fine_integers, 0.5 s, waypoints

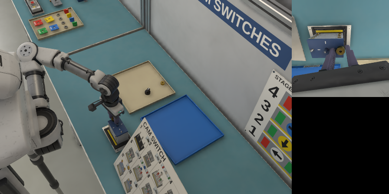R 519 89 99, 0 0 -100, -36 93 0, 28. Base. Camera 402 -658 1153, 22 60 -77, 94 -34 0
51904,8883,9894,-5767,30844,-3,2796,0,0,0

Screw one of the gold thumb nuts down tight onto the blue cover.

51872,8850,9888,-17434,26106,29,1796,5,-3,0
